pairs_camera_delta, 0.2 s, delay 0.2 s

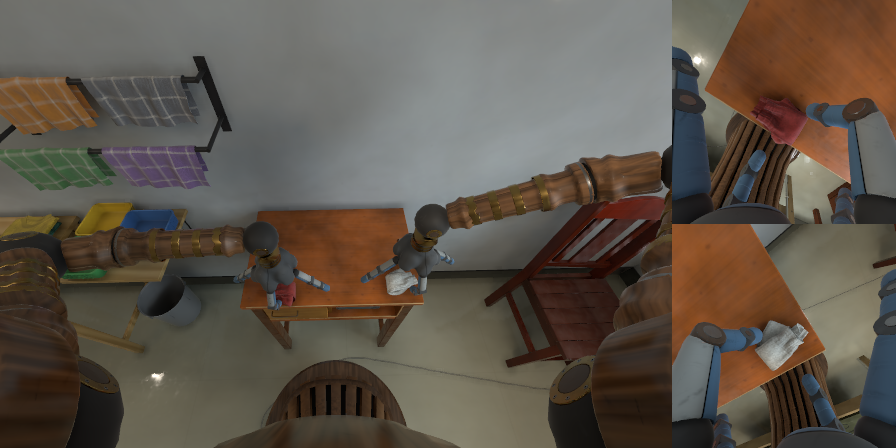R 232 157 853, 1 58 81, 21 79 -57, 89, tips 0 -55 179, 146 0 157, 0 54 179, -146 0 157. L -174 197 843, 1 58 82, 10 -81 57, 91, tips 0 56 179, 143 0 160, 0 -55 179, -144 0 159. Base. Head 0 55. Camera 860, -1 -58 -81

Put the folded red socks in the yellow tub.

R: position x=-9 y=+5 z=+3 rotation rx=+0.0 ry=-0.6 rz=-0.8 grip=+1 thumb thumb_x=+0 thumb_y=+0 thumb_z=+0 index index_x=+0 index_y=+0 index_z=+0 middle middle_x=+0 middle_y=+0 middle_z=+0 ring ring_x=+1 ring_y=+0 ring_z=+1 | L: position x=+0 y=+2 z=+1 rotation rx=-0.4 ry=-0.9 rz=-1.0 grip=+1 thumb thumb_x=+0 thumb_y=+0 thumb_z=+0 index index_x=+3 index_y=+0 index_z=-3 middle middle_x=+0 middle_y=+0 middle_z=+0 ring ring_x=-2 ring_y=+0 ring_z=-2 | base forward=+0 left=+0 turn_left=+0.0
